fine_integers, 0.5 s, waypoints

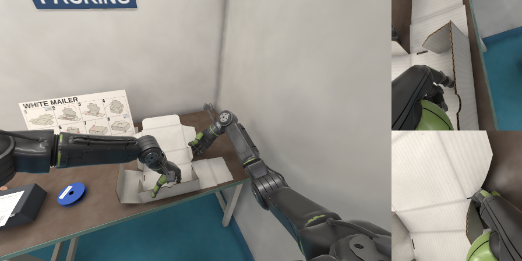R 554 -135 934, -28 92 -28, 57 -8 -82, 96, tips 15 -36 106, 16 131 105, 4 130 108, -11 129 105, -31 125 83. L 424 -19 887, -15 35 -92, -36 85 38, 67, tips 19 9 123, 15 -103 124, 6 -43 74, -10 -40 66, -21 -39 59. Base. Head -18 40. Camera 98 -31 1428, 73 -24 -64, -31 -95 0
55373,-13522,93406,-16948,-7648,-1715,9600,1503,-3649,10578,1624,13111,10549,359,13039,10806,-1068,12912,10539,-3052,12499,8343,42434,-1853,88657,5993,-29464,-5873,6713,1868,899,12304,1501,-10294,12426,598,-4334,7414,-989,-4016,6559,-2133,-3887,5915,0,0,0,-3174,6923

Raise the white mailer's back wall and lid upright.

51166,-12576,92742,-16750,-10386,-4692,9600,1495,-3664,10566,2408,12830,10820,409,13050,10803,-1482,13384,10272,-3117,12579,8246,42296,-708,87043,5742,-29075,-6933,5178,1062,670,12294,1635,-9131,12735,575,-4352,7390,-996,-4028,6549,-2116,-3947,5849,14,17,17,-3170,6923
